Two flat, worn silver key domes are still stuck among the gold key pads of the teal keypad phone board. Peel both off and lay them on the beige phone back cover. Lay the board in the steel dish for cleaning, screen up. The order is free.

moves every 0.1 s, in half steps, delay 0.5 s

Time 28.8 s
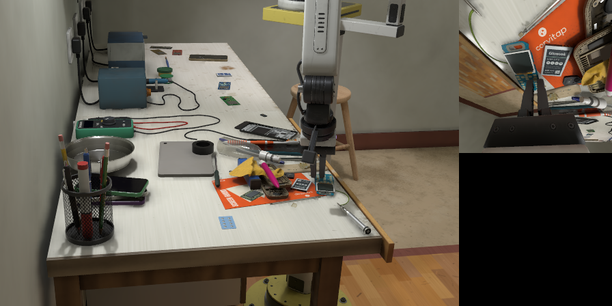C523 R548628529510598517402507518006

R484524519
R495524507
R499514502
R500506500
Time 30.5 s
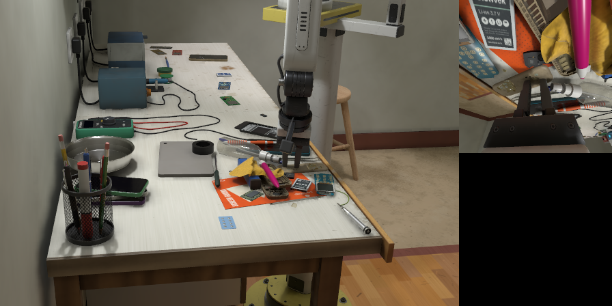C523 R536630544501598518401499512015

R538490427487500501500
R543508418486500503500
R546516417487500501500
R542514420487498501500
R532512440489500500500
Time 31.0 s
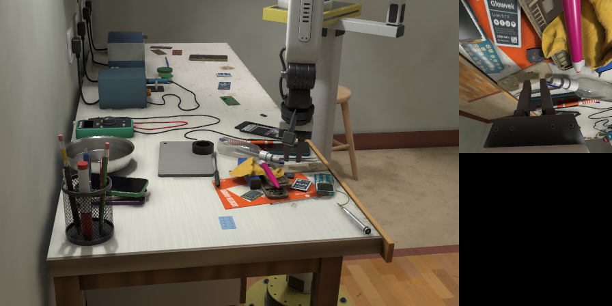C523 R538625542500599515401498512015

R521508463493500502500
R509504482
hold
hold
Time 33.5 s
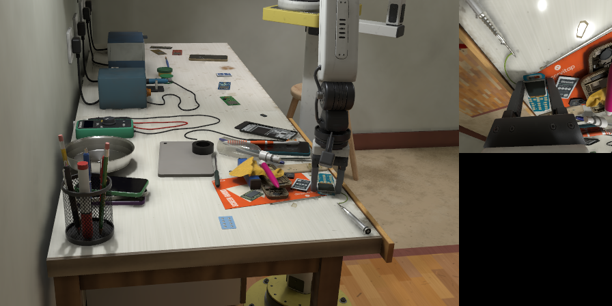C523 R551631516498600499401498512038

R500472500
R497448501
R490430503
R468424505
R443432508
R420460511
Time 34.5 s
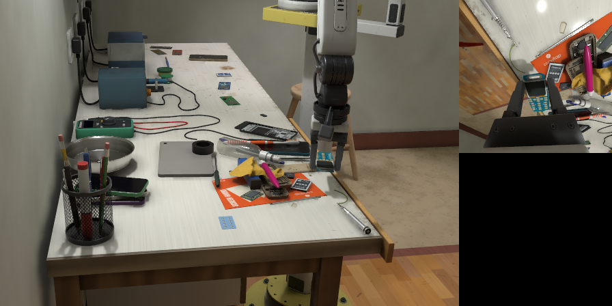C523 R548617517498600499401498512037

R397502515
R397500515
R397500515
R397500515
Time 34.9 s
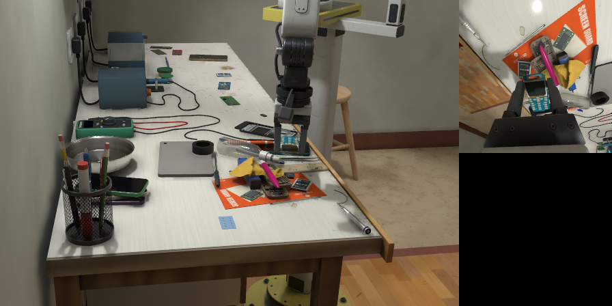C523 R529611520499600499401499512037

R397500515
R397500515500500500500
R397500515
R397500515
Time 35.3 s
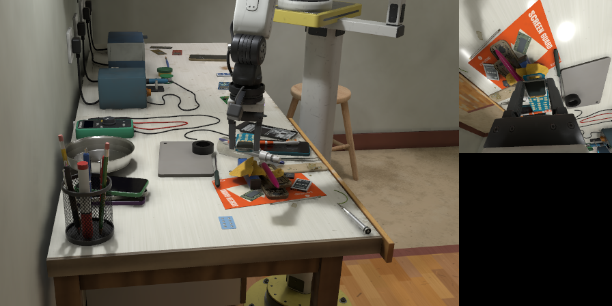C523 R507611523500600500401500512037

R397500515
R397500515
R397500515
R397500515
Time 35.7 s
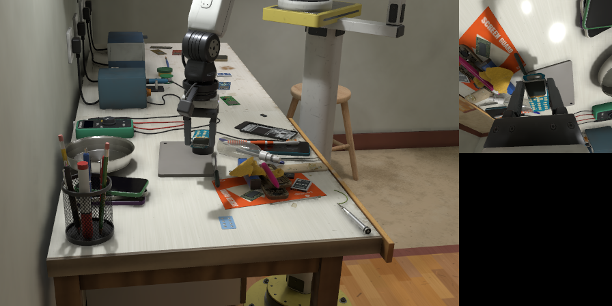C523 R484611526500600500401500512037

R397502515
R402514513
R413526513
R438528510
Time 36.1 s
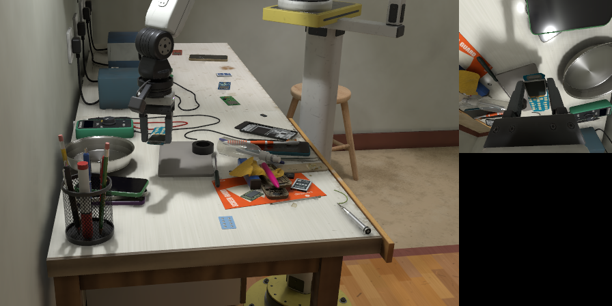C523 R462611530500600500401500512037

R461524506
R482514502
hold
hold
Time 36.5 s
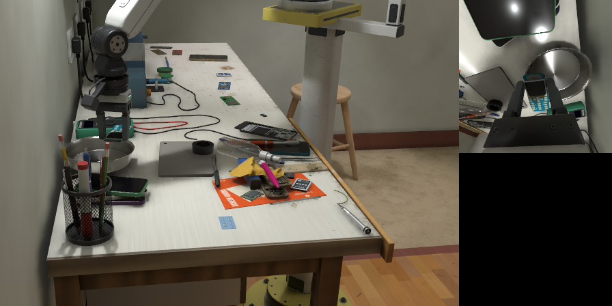C523 R440613533500600500401500512037

R500498500
hold
R500500500
hold
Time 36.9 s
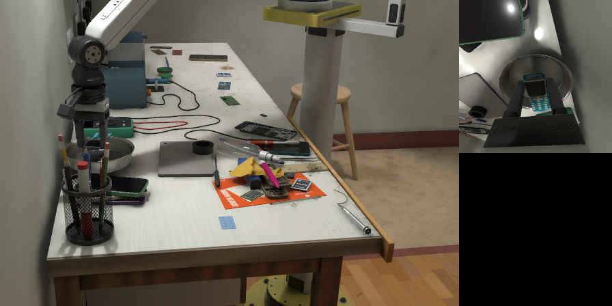C523 R431618534500600500401500512037

hold
R503514499
R503530497
R503540497
R503540499
R502532501
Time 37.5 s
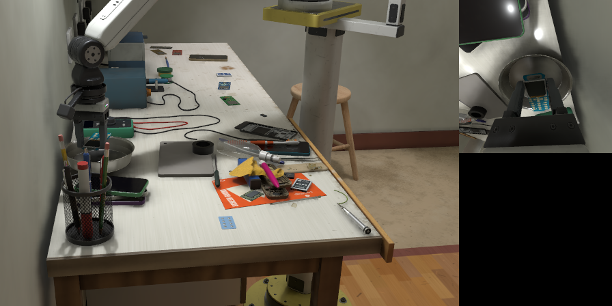C523 R431617534500600500401500512037

R500520500
hold
R500502500
hold
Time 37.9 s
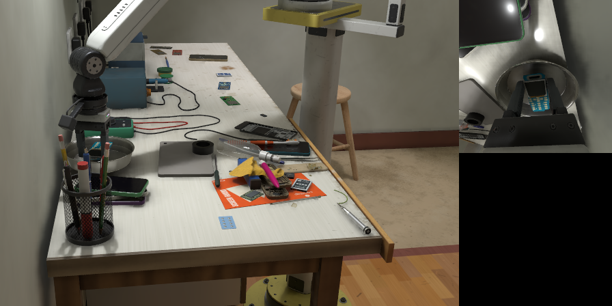C523 R431624534500600500401500512037

hold
R500500500500500500510
hold
hold
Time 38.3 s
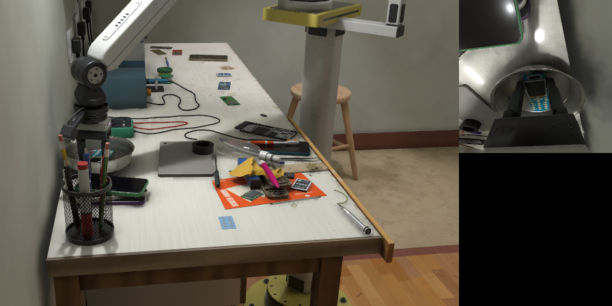C523 R431627534500600500401500512037

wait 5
R500484500
R502464501
R505436504
R513414511
R524406520
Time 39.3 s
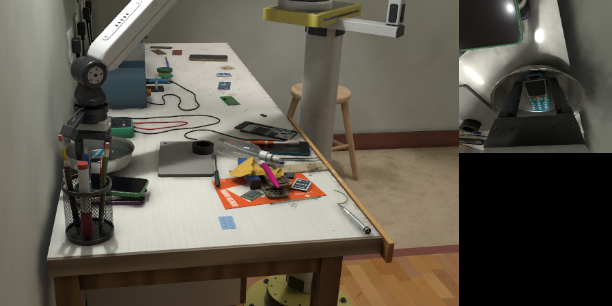C523 R431627534500600500401500512047

R534416528
R531438525
R521460517
R512480509
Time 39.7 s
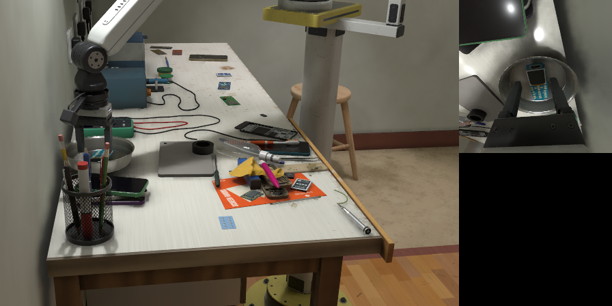C523 R432618535500600500401500512047

hold
hold
hold
hold
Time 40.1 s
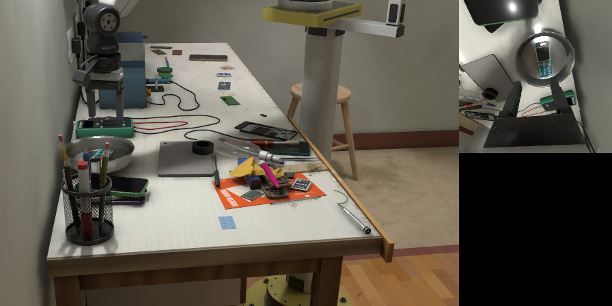C523 R438602540499600500401500512047

hold
hold
hold
hold
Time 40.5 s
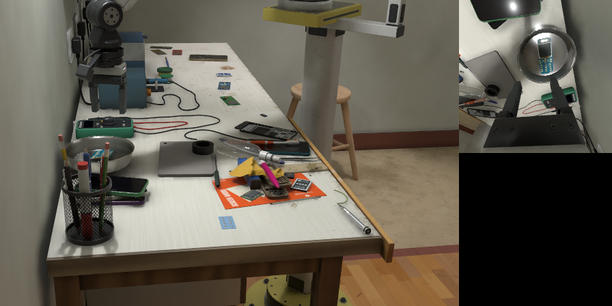C523 R439600540500600500401500512047

hold
hold
hold
hold
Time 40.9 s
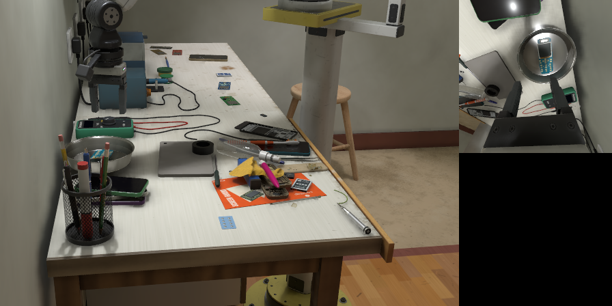C523 R439600540500600500401500512047

hold
hold
hold
hold
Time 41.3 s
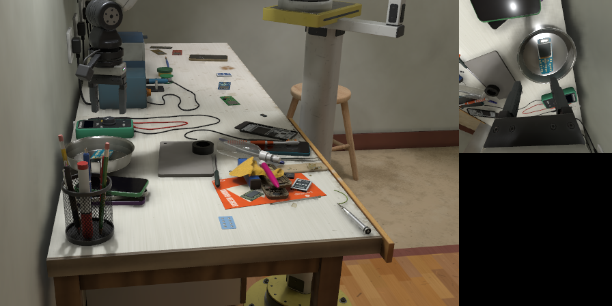C523 R439600540500600500401500512047

done
